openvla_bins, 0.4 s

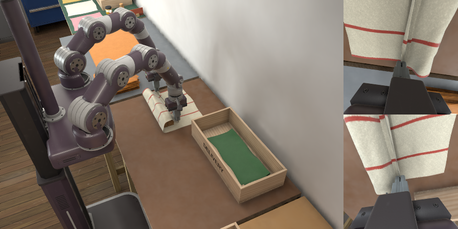R 26 14 1597, 6 74 66, 92 -30 25, 2. L -85 -145 1805, 5 76 65, -93 28 -25, 2. Base. Camera 1923, -6 -75 -66

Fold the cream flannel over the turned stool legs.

134 132 134 128 128 128 56 133 133 135 129 128 127 55 128 128 128
